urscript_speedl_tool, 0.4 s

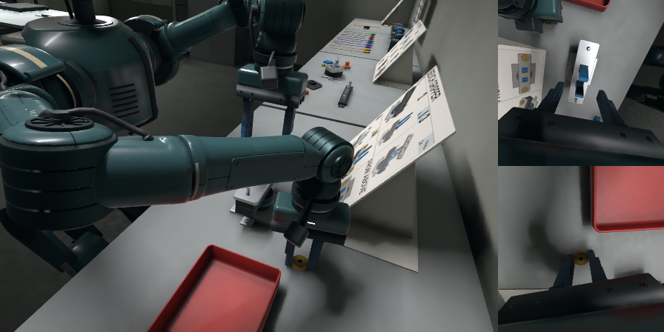R 117 412 359, 1 100 0, -98 1 22, 27. L 51 260 515, 0 100 -1, -92 1 38, 62. Base. Camera 428, 4 54 84, 100 -7 0

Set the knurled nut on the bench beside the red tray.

speedl(in_tool([0.000, 0.000, 0.000, 0.00, 0.00, 0.00]), a=5) # right
rq_move(146) # right
speedl(in_tool([0.000, 0.000, 0.000, 0.00, 0.00, 0.00]), a=5) # left
rq_move(111) # left
set_base([0.000, 0.000, 0.000])
